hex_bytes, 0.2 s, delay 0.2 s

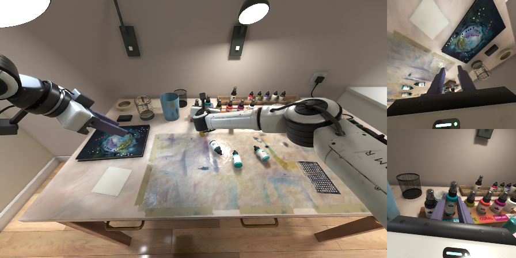R 79 380 619, 18 30 94, 98 1 -19, 32. L -251 286 320, 23 85 48, -76 -15 63, 40. Base. Head -2 42. Camera 458, 0 67 74, 100 0 0

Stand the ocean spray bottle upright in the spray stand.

7BE806816800800800C68800800800800800800AF2800800800800800
